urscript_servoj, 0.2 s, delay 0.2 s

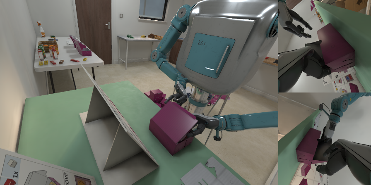R joints 17 26 -86 105 -74 -52 31, 341 14 102, 94 -6 -33, 16 95 27, 22, tips 15 21 124, 15 73 126, 6 43 74. L joints 8 46 -63 98 -110 -38 69, 416 173 91, 98 9 -15, -12 97 -20, 0, tips 15 -34 125, 17 -47 124, 7 -44 67. Torso joints 401. Base. Camera 810 326 465, -55 -66 -51, -80 59 10
servoj([0.2968, 0.4500, -1.5034, 1.8400, -1.2943, -0.9027, 0.5471]) # right
rq_move(196) # right
set_thumb([0.015, 0.021, 0.124]) # right
set_index([0.015, 0.073, 0.126]) # right
set_middle([0.006, 0.043, 0.074]) # right
servoj([0.1430, 0.8075, -1.0997, 1.7150, -1.9218, -0.6670, 1.2032]) # left
rq_move(255) # left
set_thumb([0.015, -0.034, 0.125]) # left
set_index([0.017, -0.047, 0.124]) # left
set_middle([0.007, -0.044, 0.067]) # left
set_torso([0.401])
set_base([0.000, 0.000, 0.0000])

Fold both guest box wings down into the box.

servoj([0.3640, 0.6325, -1.3979, 2.0187, -0.9896, -0.7379, 0.8705]) # right
rq_move(142) # right
set_thumb([0.015, 0.007, 0.124]) # right
set_index([0.015, 0.087, 0.126]) # right
servoj([0.1425, 0.8076, -1.0984, 1.7171, -1.9197, -0.6654, 1.2003]) # left
set_thumb([0.016, -0.040, 0.123]) # left
set_index([0.018, -0.044, 0.123]) # left
set_base([0.000, 0.000, 0.0001])
